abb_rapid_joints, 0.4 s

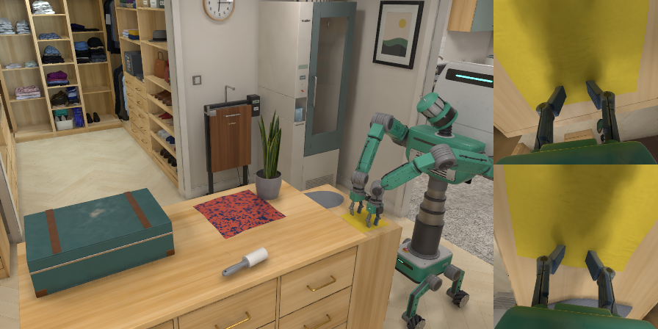R joints 123 -15 11 90 -1 -31 -66, 527 -122 345, 0 1 -100, 100 -9 0, 37. L joints 112 -9 35 76 -42 -47 -42, 541 16 344, 0 0 -100, -100 9 0, 37. Torso joints 242. Base. Camera 1990 1222 1465, -45 -80 -40, -87 49 0
T_ROB_R: MoveAbsJ [123.2,-14.8,10.5,90.2,-1.3,-31.5,-65.6], vmax, fine, tool0;
T_ROB_R: g_MoveTo 36.8;
T_ROB_L: MoveAbsJ [111.6,-8.9,35.0,75.5,-41.6,-47.0,-42.0], vmax, fine, tool0;
T_ROB_L: g_MoveTo 36.9;
Set_torso [241.9];
Set_base [0.0,0.0,0.0];

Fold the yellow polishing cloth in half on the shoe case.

T_ROB_R: MoveAbsJ [122.6,-14.8,10.4,89.9,-1.4,-31.2,-65.6], vmax, fine, tool0;
T_ROB_L: MoveAbsJ [110.9,-9.1,34.8,74.9,-41.7,-46.9,-42.2], vmax, fine, tool0;
Set_base [0.0,0.2,0.0];
